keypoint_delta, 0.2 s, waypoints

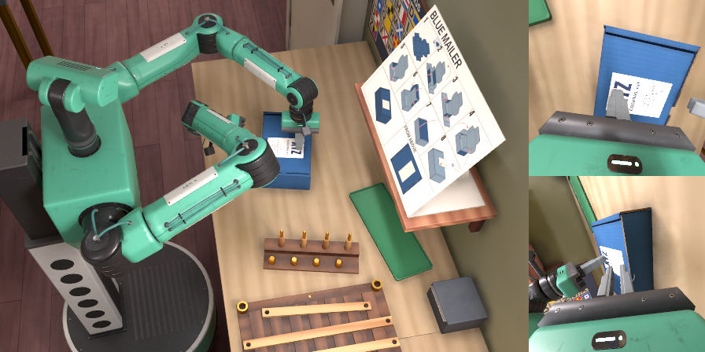R -38 1403 1093, 84 54 -7, -54 84 6, 12. L 92 1424 1098, 0 99 -14, -100 0 6, 0. Base. Camera 2373, -1 82 57, 100 1 0

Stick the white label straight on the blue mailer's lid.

R507455446505509498442559504 L498489500495500500504500500 B500500500
